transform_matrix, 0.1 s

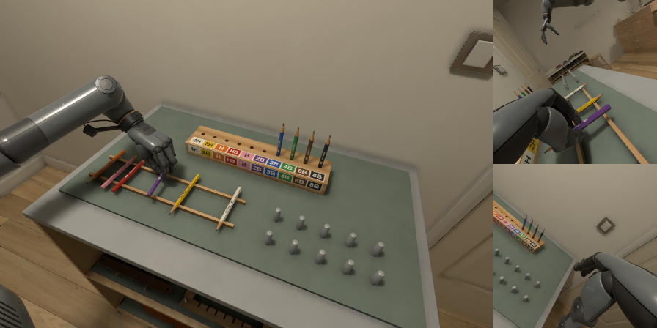R 565 -279 333, 0 1 -100, 92 38 0, 96, tips 17 -13 122, 29 106 123, 6 107 125, -18 107 121. L 442 352 57, -1 -28 -96, -30 92 -26, 6, tips 17 -36 123, 25 -60 124, 6 -58 125, -13 -40 61. Base. Camera 209 -131 562, 56 46 -69, 66 -75 4
right matrix: -0.382 0.924 0.001 0.565 0.924 0.382 0.005 -0.279 0.004 0.003 -1.000 0.333; gripper: 0.096; thumb: 0.017 -0.013 0.122; index: 0.029 0.106 0.123; middle: 0.006 0.107 0.125; ring: -0.018 0.107 0.121
left matrix: -0.953 -0.302 -0.006 0.442 -0.288 0.916 -0.279 0.352 0.090 -0.265 -0.960 0.057; gripper: 0.006; thumb: 0.017 -0.036 0.123; index: 0.025 -0.060 0.124; middle: 0.006 -0.058 0.125; ring: -0.013 -0.040 0.061
base: 0.000 0.000 0.000

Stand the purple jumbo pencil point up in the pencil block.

right matrix: -0.382 0.924 0.001 0.565 0.924 0.382 0.006 -0.279 0.005 0.003 -1.000 0.332
left matrix: -0.955 -0.230 0.187 0.475 -0.271 0.934 -0.234 0.331 -0.121 -0.274 -0.954 0.084; gripper: 0.000; thumb: 0.018 -0.045 0.120; index: 0.025 -0.055 0.123; middle: 0.006 -0.052 0.123; ring: -0.013 -0.040 0.058
